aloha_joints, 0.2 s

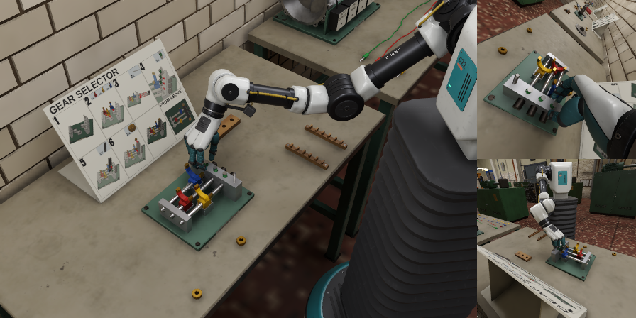R joints 41 2 64 28 -80 -45, 614 -174 941, -3 0 -100, 70 71 -2, 24, tips 15 27 124, 24 67 125, 6 66 126, -10 40 65, -22 40 58. Torso joints 458. Base. Camera 650 798 1954, -9 -69 -72, -99 12 1
[0.707, 0.041, 1.117, 0.493, -1.390, -0.784, 0.25, 0.015, 0.027, 0.124, 0.024, 0.067, 0.125, 0.006, 0.066, 0.126, -0.010, 0.040, 0.065, -0.022, 0.040, 0.058, 0.458, 0.000, 0.000, 0.000]

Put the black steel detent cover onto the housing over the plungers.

[0.704, 0.041, 1.131, 0.492, -1.399, -0.779, 0.24, 0.015, 0.027, 0.124, 0.024, 0.066, 0.125, 0.006, 0.067, 0.125, -0.010, 0.040, 0.066, -0.021, 0.040, 0.059, 0.458, 0.000, 0.000, 0.000]
